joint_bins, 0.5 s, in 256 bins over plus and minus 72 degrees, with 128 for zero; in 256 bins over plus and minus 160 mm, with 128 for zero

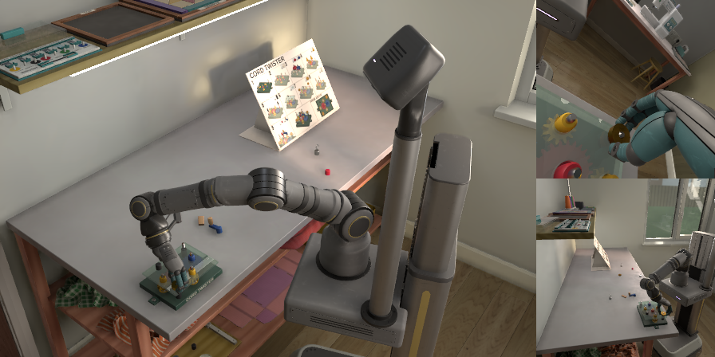R joints -43 53 -38 69 56 97 -140, 442 235 61, -1 0 -100, -79 62 0, 21, tips 10 22 104, 20 55 105, 5 56 105. Torso joints 458. Base. Camera -91 1171 1110, 25 -79 -57, -95 -30 0

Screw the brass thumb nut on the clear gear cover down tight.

110 103 117 175 150 79 168 15 130 132 125 128 125 127 127 125 127 129 128 128 128
